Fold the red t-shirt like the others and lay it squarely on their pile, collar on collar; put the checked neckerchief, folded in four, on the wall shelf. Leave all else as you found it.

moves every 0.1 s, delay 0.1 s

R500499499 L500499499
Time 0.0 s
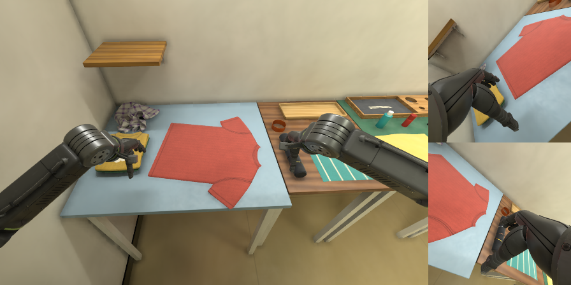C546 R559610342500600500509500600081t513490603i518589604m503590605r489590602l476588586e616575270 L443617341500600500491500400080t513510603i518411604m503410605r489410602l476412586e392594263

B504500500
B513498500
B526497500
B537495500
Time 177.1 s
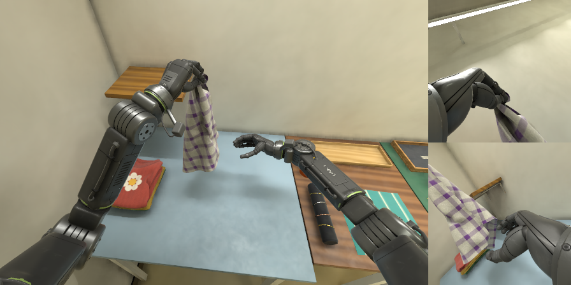C546 R525623361407524472470496595050t513508605i518570606m503571606r490571602l477572591e588600279 L495557360553542574476591466000t511463603i518467602m505455607r492464547l482465542e428611281

R494500508
hold
hold
R500499499500500500500
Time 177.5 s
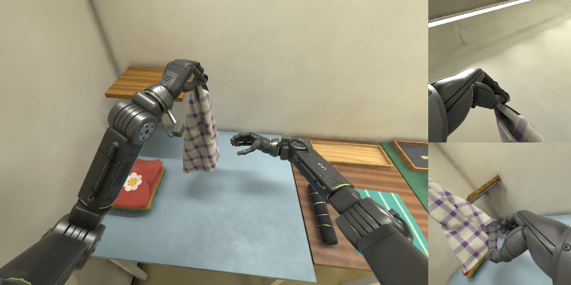C546 R523623364407517469469500595050t513508605i518570606m503571606r490571602l477572591e582598284 L495557360553542574476591466000t511463603i518467602m505455607r492464547l482465542e428611281

hold
hold
R497499499500499500500
R494499500
R491499500500498501500
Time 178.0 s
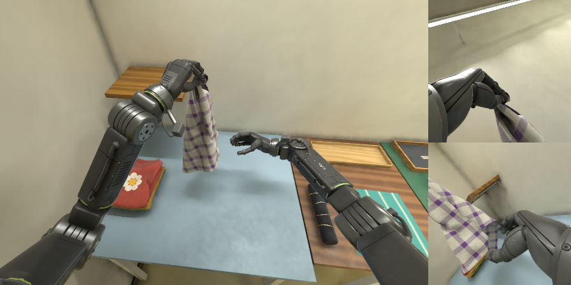C546 R523623364407517469468500595050t513508605i518570606m503571606r490571602l477572591e581598284 L495557360553542574476591466000t511463603i518467602m505455607r492464547l482465542e428611281

R489500501500497501500
R487500502500496502500
R486500503499496501500
R485501503499496501500
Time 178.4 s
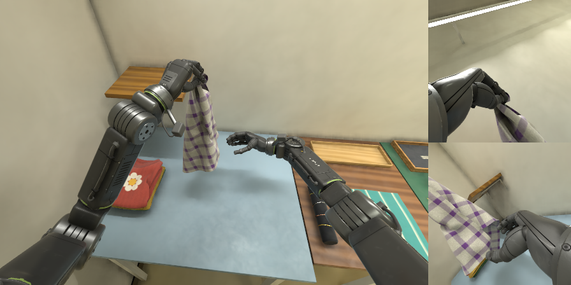C546 R519624365407516465465500594050t513508605i518570606m503571606r490571602l477572591e577597287 L495557360553542574476591466000t511463603i518467602m505455607r492464547l482465542e428611281

R484501502499496501500
R483501499500497501500
R482500496
R482501491500499500500
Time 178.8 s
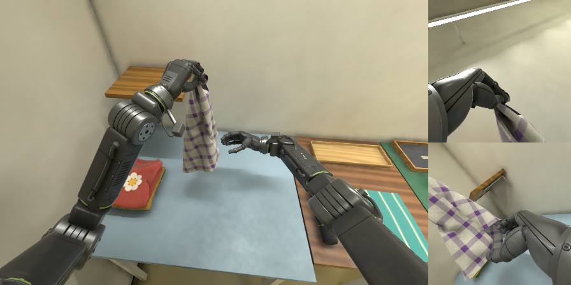C546 R514624366409514462461500592050t513508605i518570606m503571606r490571602l477572591e568593292 L495557360553542574476591466000t511463603i518467602m505455607r492464547l482465542e428611281

R483501487500499500500
R485502485
R486501485
R490501489
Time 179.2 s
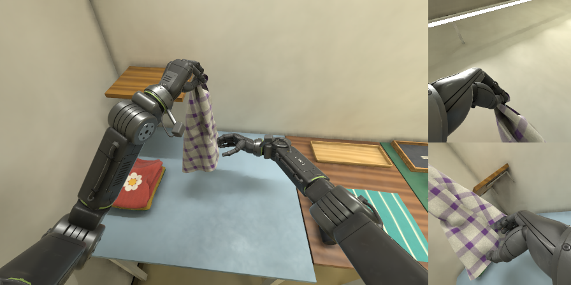C546 R509625363409514461460500592050t513508605i518570606m503571606r490571602l477572591e569596289 L495557360553542574476591466000t511463603i518467602m505455607r492464547l482465542e428611281

hold
R498499496
hold
hold
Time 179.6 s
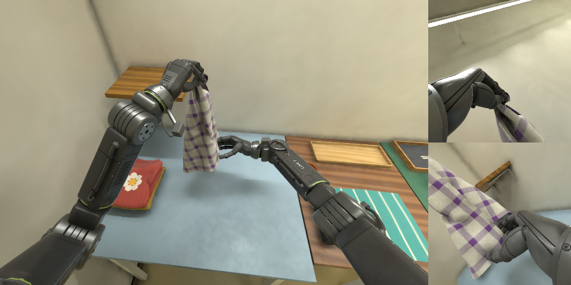C546 R507625361409514461460500592050t513508605i518570606m503571606r490571602l477572591e571599287 L495557360553542574476591466000t511463603i518467602m505455607r492464547l482465542e428611281

hold
R499499498t500505500i500496500m500495500r500495500l500494500
hold
Ri500496500m500494500r500495500l500494500
R499499498t500504500i500495500m500494500r500495500l500495500
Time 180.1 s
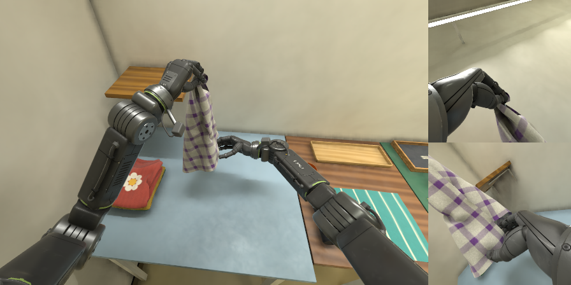C546 R507625361409514461460500592044t513511605i518568606m503567606r490567602l477568592e571599287 L495557360553542574476591466000t511463603i518467602m505455607r492464547l482465542e428611281

Rt500504500i500495500m500494500r500495500l500494500
Rt500504500i500494500m500494500r500495500l500495500
Rt500505500i500494500m500494500r500495500l500495500
Rt500505500i500493500m500494500r500495500l500495500
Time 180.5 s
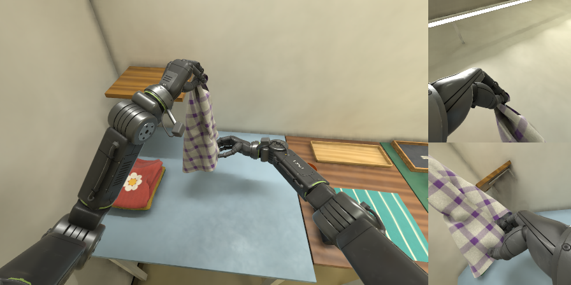C546 R506625361409514461460500592033t513515605i518562606m503560606r490562602l477562592e571599287 L495557360553542574476591466000t511463603i518467602m505455607r492464547l482465542e428611281

Rt500505500i500493500m500494500r500495500l500495500
Rt499505500i500493500m500494500r500495500l500495500
Rt499506500i500493500m500494500r500495500l500495500
Rt500506500i500493500m500494500r500495500l500495500
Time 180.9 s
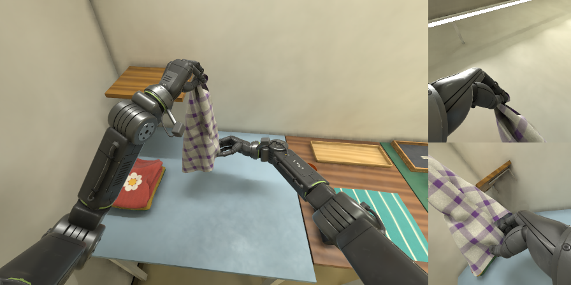C546 R506626360409514461460500592020t513521605i518554606m503553606r490556602l477556592e571599287 L495557360553542574476591466000t511463603i518467602m505455607r492464547l482465542e428611281

Rt500506499i500493499m500494499r500495500l500495500
Rt500506499i500493499m500494499r500495500l500495500
Rt500506500i500494500m500494500r500495500l500495500
Ri500495500m500495500r500495500l500495500
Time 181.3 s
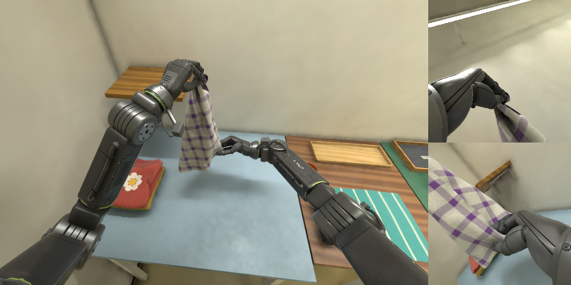C546 R506625361409514461460500592005t513528604i518546605m503546605r490550602l477550592e571599287 L495557360553542574476591466000t511463603i518467602m505455607r492464547l482465542e428611281

Rt500504500i500495499m500495500r500495500l500495500
Rt500506500i500495499m500495500r500495500l500495500
Rr500495500l500495500
Ri500498499m501498499r500494500
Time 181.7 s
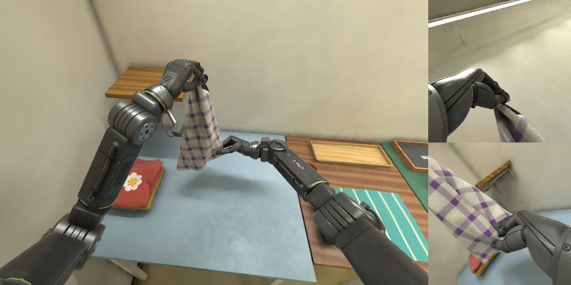C546 R506625361409514461460500592000t512530605i518542605m503541606r490544602l476544592e571599287 L495557360553542574476591466000t511463603i518467602m505455607r492464547l482465542e428611281

Rt502520492i498489495m501494496
Rt505534482i497481491m502489494
Rt507542471i497474485m502486491
Rt508540472m502487492
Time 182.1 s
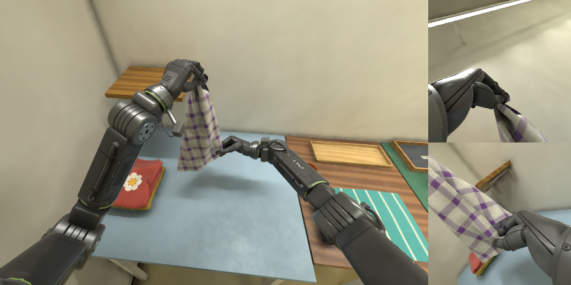C546 R506625361409514461460500592000t511533605i516542605m502539606r490538602l476540592e571599287 L495557360553542574476591466000t511463603i518467602m505455607r492464547l482465542e428611281

R500499498t507539473
Rt507537474m502487492
R501499497i496476486
hold
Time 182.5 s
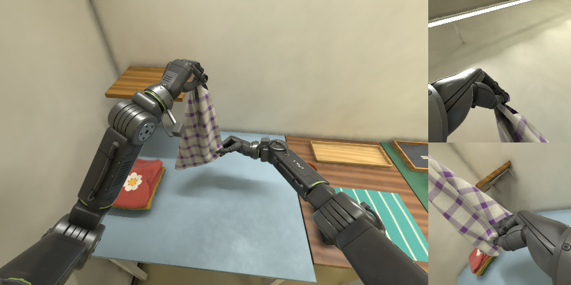C546 R506625360409514461460500592000t512536604i518541605m503539606r490538602l476540592e571599287 L495557360553542574476591466000t511463603i518467602m505455607r492464547l482465542e428611281

hold
hold
hold
hold
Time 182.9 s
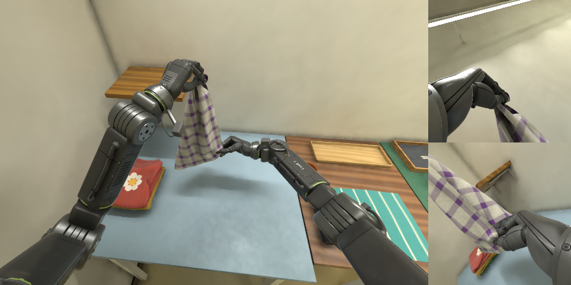C546 R506625360409514461460500592000t512537604i518541605m503539606r490538602l476540592e571599287 L495557360553542574476591466000t511463603i518467602m505455607r492464547l482465542e428611281

hold
R500498498
hold
hold
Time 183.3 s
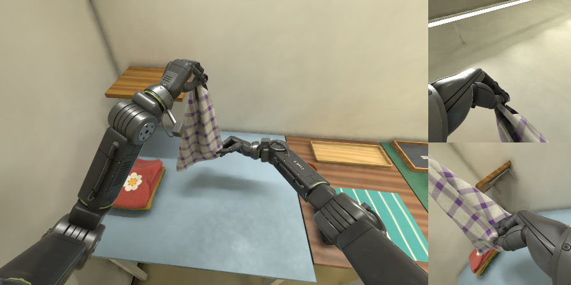C546 R507625360409514461460500592000t512537604i518541605m503539606r490538602l476540592e571599287 L495557360553542574476591466000t511463603i518467602m505455607r492464547l482465542e428611281

hold
hold
hold
hold
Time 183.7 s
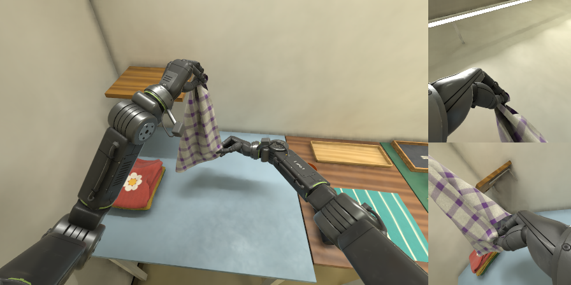C546 R506625360409514461460500592000t512537604i518541605m503539606r490538602l476540592e571599287 L495557360553542574476591466000t511463603i518467602m505455607r492464547l482465542e428611281

hold
hold
hold
hold
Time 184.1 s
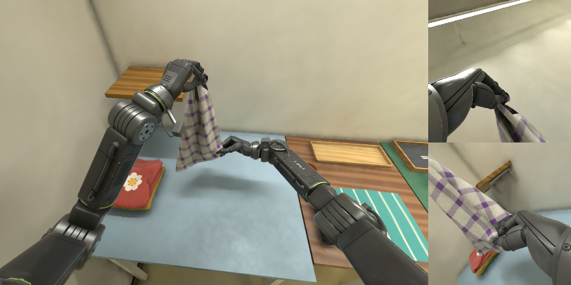C546 R506625360409514461460500592000t512537604i518541605m503539606r490538602l476540592e571599287 L495557360553542574476591466000t511463603i518467602m505455607r492464547l482465542e428611281

hold
hold
hold
hold
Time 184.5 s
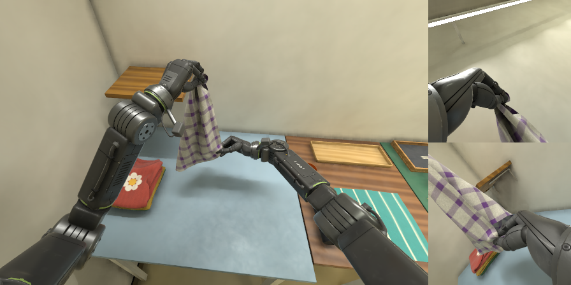C546 R506625360409514461460500592000t512537604i518541605m503539606r490538602l476540592e571599287 L495557360553542574476591466000t511463603i518467602m505455607r492464547l482465542e428611281

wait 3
R504498498502501498500 L499499499
R508496498504503496500 L498500499499499500500
R513495498505504495500 L497500500499498501500
R515493498506505494500 L496501500498498501500
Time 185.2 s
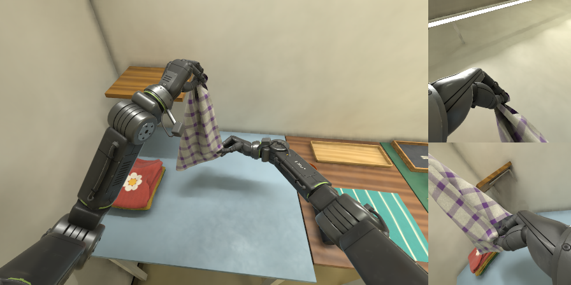C546 R507625360409516462461499592000t512537604i518541605m503539606r490538602l476540592e573599286 L495557360553542574476591465000t511463603i518467602m505455607r492464547l482465542e428611281

R517492497507505493500 L496501500498497501500
R517491497507506492500 L495501501
R518491497508506492500 L495502501498497501500
R519490497508506492500e524499488 L495502501498497501500
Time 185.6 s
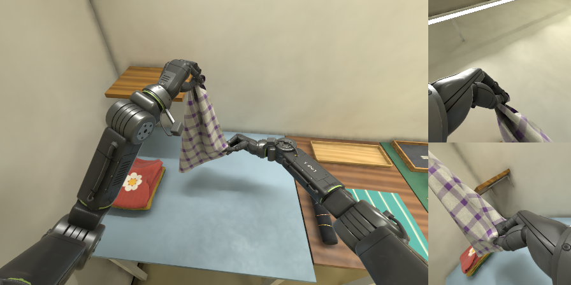C546 R512623360409526468466495594000t512537604i519541605m503539606r490538602l476540592e582600282 L493558360550544574476590463000t511463603i518467602m505455607r492464547l482465542e428611281

R520489497509507491500 L495503501498497501500
R520488497509507490500 L495503501498497501500
R521487498510508490500 L495504501498497502500
R521486498510508489500t507536475e530483492 L495504501497496502500
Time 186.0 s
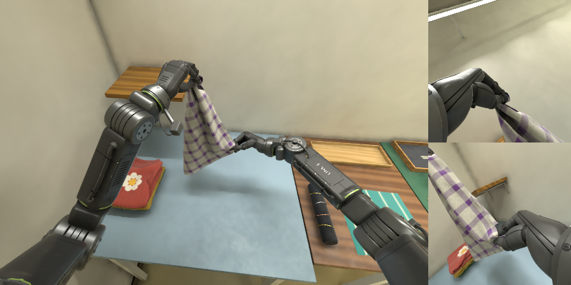C546 R518621360410537478473490596000t512537604i519541605m503539606r490538602l476540592e590599278 L492559361548547574476588460000t511463603i518467602m505455607r492464547l482465542e428611281

R521485498511508489500e533474494 L495506502497496502500
R521484497511508489500e535466497 L495506502497496501500
R521485497511508488500e534461498 L495507502497496501500
R522484497511508488500e531457499 L496507502497496501500
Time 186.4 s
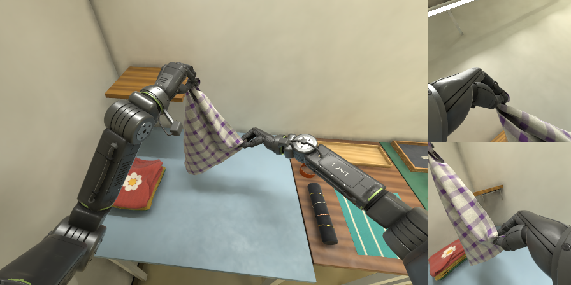C546 R525617360414550491479481596000t512537604i519541605m503540606r490538602l476540592e601592276 L490561362544550575476587456000t511463603i518467602m505455607r492464547l482465542e428612280

R522484497511508488500e528454499 L496507501497496501500
R522483497511508488500e525450499 L496507501497496502500
R521483496511509488500 L496508501497496502500
R521482497511509487500 L496508502497496502500
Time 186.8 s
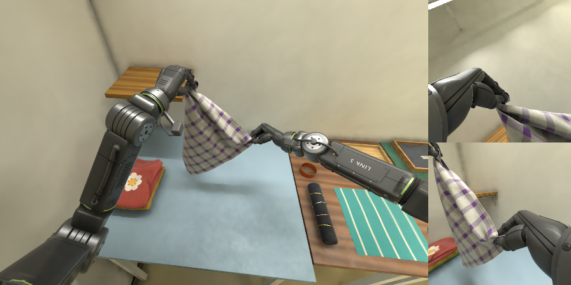C546 R532612360421561506485472595000t512538603i519541605m503540606r490538602l476540592e611578275 L489563363540553575477585452000t511463603i518467602m505455607r492464547l482465542e429613280

R521482497511509487500 L497509502497496502500
R520481497512509487500e507447502 L498510502497496501500
R520481497512509487500e505454500 L499510502497496501500
R519482497511509487500e503462498 L499511501497496501500e506501498
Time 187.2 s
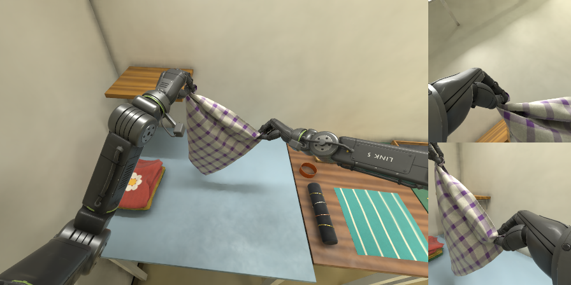C546 R539607360431569522490461592000t512538603i519541605m503540606r490538602l476540592e615559276 L488566364536556575477583449000t511463603i518467602m505455607r492464547l482465542e431613279

R518482498511509487500e502468496 L500511501497496502500e507504498
R517482498511509487500e502475496 L500512501498496502500
R515481498511509488500e503480494 L501511502498496502500
R514481498510509488500e503486494 L501511501497496501500
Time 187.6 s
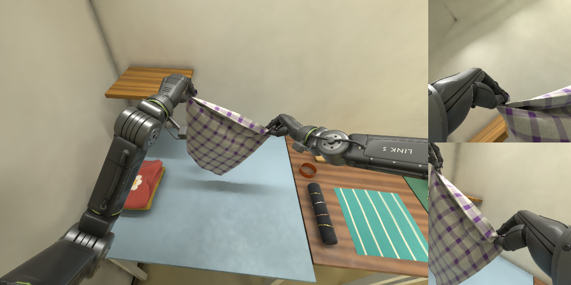C546 R545602360444574537493451587000t512538603i519541605m503540606r490538602l476540592e617548274 L487570365532559574478581445000t511463603i518467602m505455607r492464547l482465542e433615278

R513481498510508488500e504491493 L502511501497496501500
R512481498510508488500e504494493 L502511501497497501500
R511482498510508489500e504497494 L503511501498497501500
R510482498510508489500e504500494 L503511501498497501500
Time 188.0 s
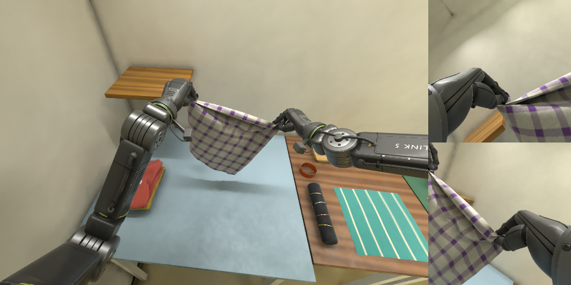C546 R550596360458575551494442581000t512538603i519541605m503540606r490538602l476540592e618544272 L488574366528562574480579442000t511463603i518466602m505455607r492464547l482465542e436616277

R509483499510507489500e504503495 L504511501498497501500
R508484499509507490500e504505495 L504511500498497502500
R507484499509507491500 L505510500498497502500
R506485498508506491500 L504509500498497501500
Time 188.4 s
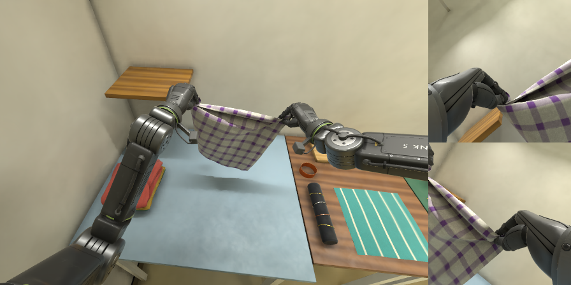C546 R554590361471573562493434575000t511539603i519542605m503541606r490538602l476540592e620545270 L490578366525564573481577439000t511463603i518466602m505455607r492464547l482465542e439618276

R505485499508506492500 L504508501498497501500e506501500
R505487499507506492500 L504508500498497501500e502499501
R504488499507505493500 L504507500e498498502
R503490499506505494500 L503506500498498501500e497498502
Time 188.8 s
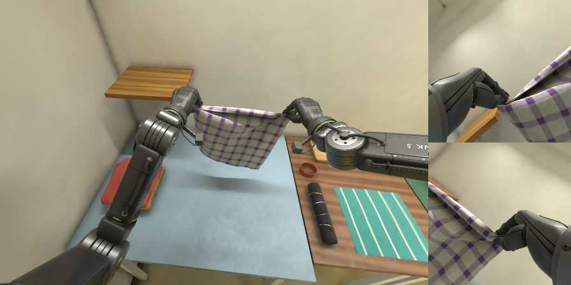C546 R556585361482570569492429570000t511539603i519542605m503541607r490538602l476540592e620544269 L491581367522566572482575437000t511463603i518466602m505455607r492464547l482465542e441618276

R502492499504503495500 L501504500e497498502
Le498498502
hold
hold
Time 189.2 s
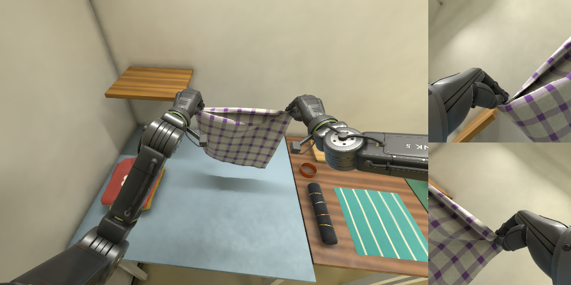C546 R558583361489567573490426566000t511539603i519542605m503541607r490538602l476540592e620543269 L492583367520567571482574435000t511463603i518466602m505455607r492464547l482465542e440618276

hold
hold
hold
hold
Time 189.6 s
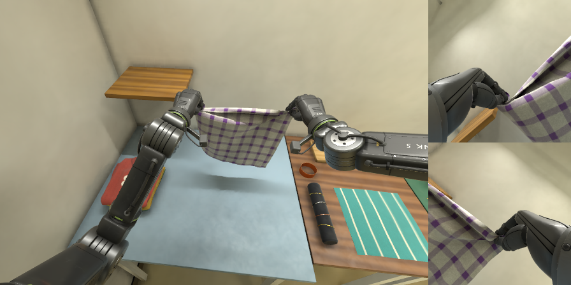C546 R558583361489567573490426566000t511539603i519542605m503541607r490538602l476540592e620543269 L492583367520567571482574435000t511463603i518466602m505455607r492464547l482465542e440618276

hold
hold
hold
hold
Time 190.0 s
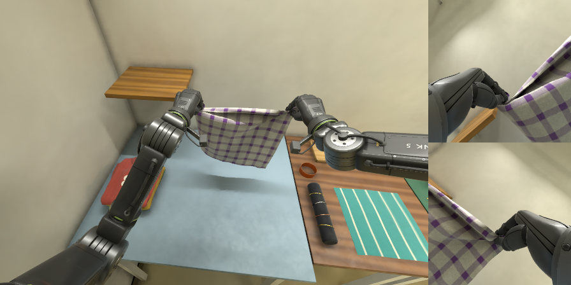C546 R558583361489567573490426566000t511539603i519542605m503541607r490538602l476540592e620543269 L492583367520567571482574435000t511463603i518466602m505455607r492464547l482465542e440618276

hold
hold
hold
hold
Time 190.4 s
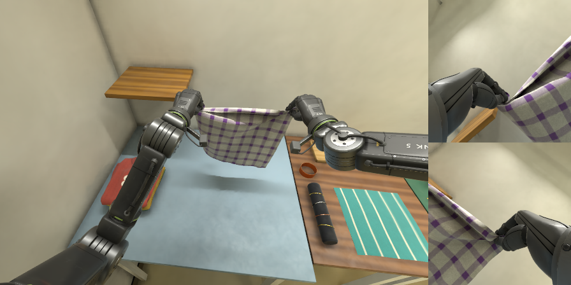C546 R558583361489567573490426566000t511539603i519542605m503541607r490538602l476540592e620543269 L492583367520567571482574435000t511463603i518466602m505455607r492464547l482465542e440618276

hold
hold
hold
hold
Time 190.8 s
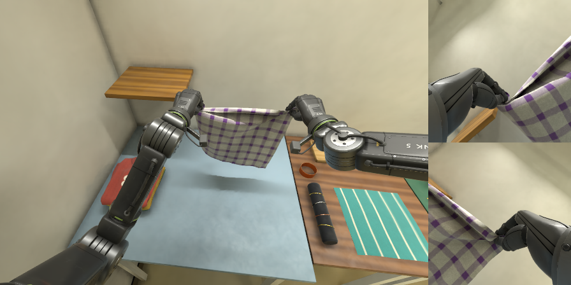C546 R558583361489567573490426566000t511539603i519542605m503541607r490538602l476540592e620543269 L492583367520567571482574435000t511463603i518466602m505455607r492464547l482465542e440618276

hold
hold
hold
hold
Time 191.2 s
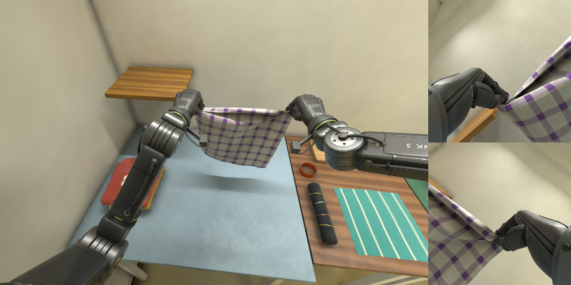C546 R558583361489567573490426566000t511539603i519542605m503541607r490538602l476540592e620543269 L492583367520567571482574435000t511463603i518466602m505455607r492464547l482465542e440618276

hold
hold
hold
hold
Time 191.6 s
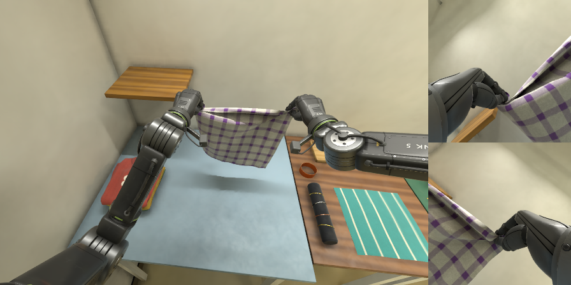C546 R558583361489567573490426566000t511539603i519542605m503541607r490538602l476540592e620543269 L492583367520567571482574435000t511463603i518466602m505455607r492464547l482465542e440618276

hold
hold
hold
hold
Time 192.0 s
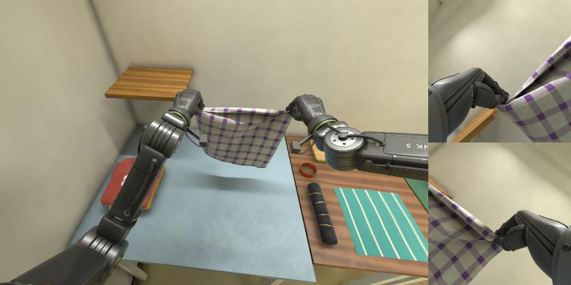C546 R558583361489567573490426566000t511539603i519542605m503541607r490538602l476540592e620543269 L492583367520567571482574435000t511463603i518466602m505455607r492464547l482465542e440618276

hold
hold
hold
hold
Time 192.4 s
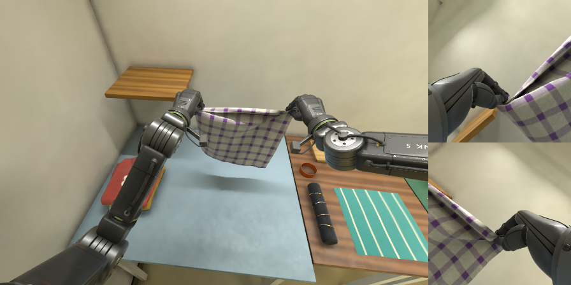C546 R558583361489567573490426566000t511539603i519542605m503541607r490538602l476540592e620543269 L492583367520567571482574435000t511463603i518466602m505455607r492464547l482465542e440618276

R503499505 L503499505501500500500
R507499511501501500500 L508500511e503494510
R511500517 L512500517501499500500e502490516
R513500520 L513500520e504489518
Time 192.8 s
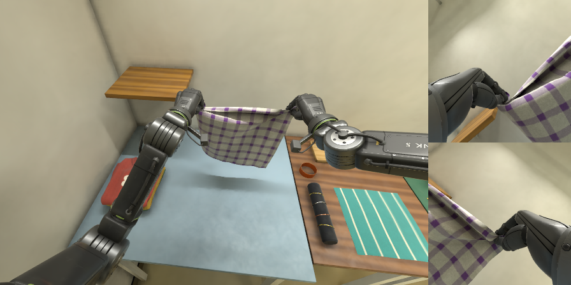C546 R559583363489567574490426566000t511539603i519542605m503541607r490538602l476540592e620543270 L493583369520567572482574436000t511463603i518466602m505455607r492464547l482465542e441617278

R514500522501501500500 L514500522501499499500e504487519
R514500523502501500500 L514500523502499499500e504486519
R514501524502502500500 L513500524502499499500e506486519
R513501525 L513501525e506485519
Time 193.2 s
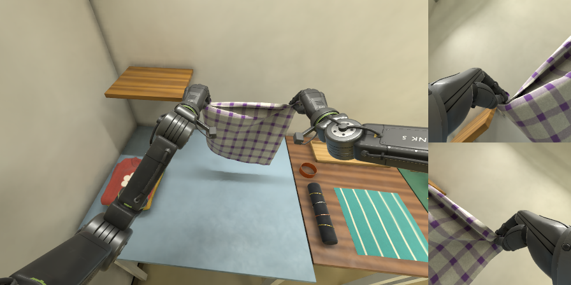C546 R563583370490566574491425565000t511539603i519542605m503541607r490538602l476540592e618544271 L497584376519566572483575436000t511463603i518466602m505455607r492464547l482465542e442613283

R512501526502502500500 L512501526502499500500e505484520
R510502526 L510502527502498500500e503482521
R508504528502501500500 L508504528e501481520
R507507530 L506507530502499499500e505483517
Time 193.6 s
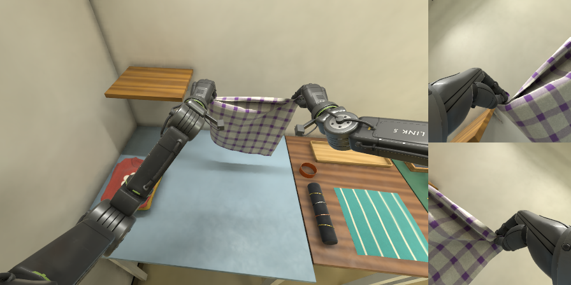C546 R567584378491565576492424564000t511539603i519542605m503541607r490538602l476540592e616546275 L502584384518565574484576437000t511463603i518466602m505455607r492464547l482465542e443609289

R505513532502501500500 L504512533
R504519534 L503518535502500499500
R502525534502501500500 L502524535
R502529532e474527523 L501528533502500500500
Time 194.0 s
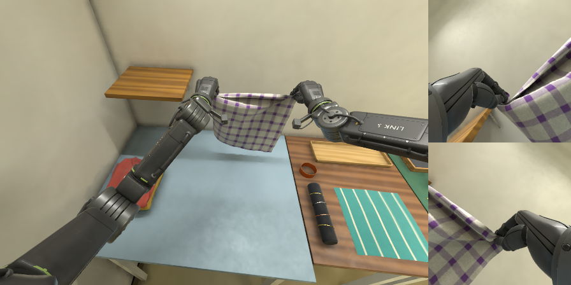C546 R569588389491564577493423563000t511539603i519542605m503541607r490538602l476540592e611550281 L504588395518564575485577438000t511463603i518466602m505455607r492464547l482465542e446604294

R501531526502500500500e475528520 L500532526502500500500
R500532518502500500500 L500532518
R499531505 L499532504
R498531492500501500500 L498531491500500500500
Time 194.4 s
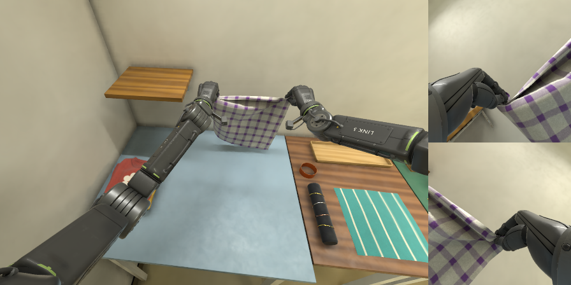C546 R570597398491562578493422562000t511539603i519542605m503541607r490538602l476540592e604559287 L504598404518562576485578439000t511463603i518466602m505455607r492464547l482465542e452603295

R497530478499501500500 L497531478499500500500
R496531468498501500500e510511489 L496531468498500500500
R496531462498500500500e512509488 L495531463498500500500
R496530461498500499500 L495530461498500501500
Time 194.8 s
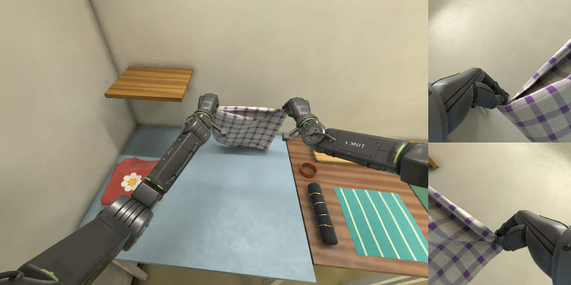C546 R569608394491563577493422562000t511539603i519542605m503541607r490538602l476540592e604564285 L504608400518563576485578439000t511463603i518466602m505455607r492464547l482465542e453609289

R496529461497500499500 L495530462497500501500
R495529462 L496529462
R496527462497500500500 L496528462497500500500e490519470
R495527462497500500500 L495527462497500500500
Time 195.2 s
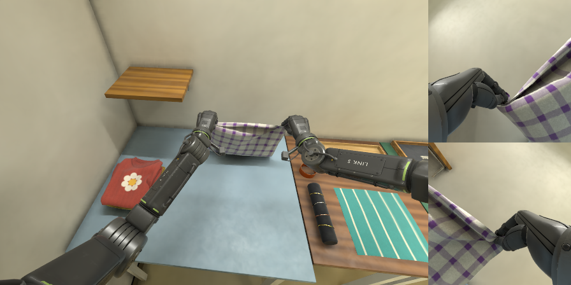C546 R568617382492565576493424564000t511539603i519542605m503541607r490538602l476540592e609567281 L503618388518565574485576437000t511462603i518466602m505455607r492464547l482465542e450617279

R496526461497500500500e509507488 L495526462497500501500
R496526461497500499500 L496526461
R496526461497500499500 L496526461497500501500
R496526461497500499500 L496527461
